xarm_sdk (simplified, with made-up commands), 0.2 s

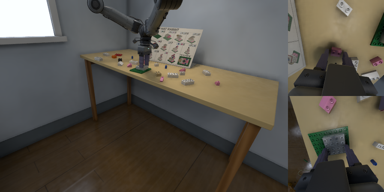R 214 -50 777, 0 0 -100, 98 18 0, 57. L 350 75 767, 0 0 -100, -100 -9 0, 46. Base. Camera -490 -669 1026, 67 58 -46, 67 -74 5
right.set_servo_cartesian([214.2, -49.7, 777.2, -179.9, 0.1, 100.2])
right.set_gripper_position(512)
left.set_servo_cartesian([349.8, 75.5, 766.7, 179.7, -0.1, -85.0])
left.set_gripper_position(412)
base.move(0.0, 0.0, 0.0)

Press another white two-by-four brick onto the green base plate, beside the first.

right.set_gripper_position(647)
left.set_servo_cartesian([350.6, 74.9, 761.7, 179.7, -0.1, -85.0])
left.set_gripper_position(51)
base.move(0.0, -0.2, 0.0)
